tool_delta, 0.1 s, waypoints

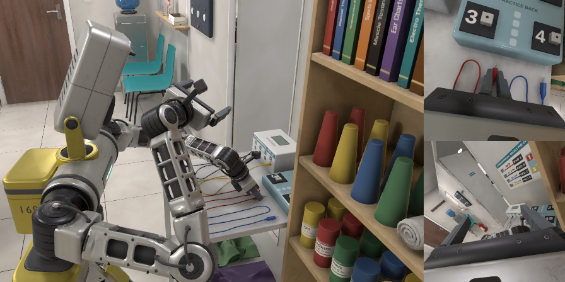R -9 334 905, 46 7 88, 79 42 -45, 110. L 168 779 1119, 55 82 17, 30 0 -95, 10. Base. Camera 1635, 0 45 89, 100 -1 0

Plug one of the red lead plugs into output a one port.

R499500500 L529492462500500500490 B500500500
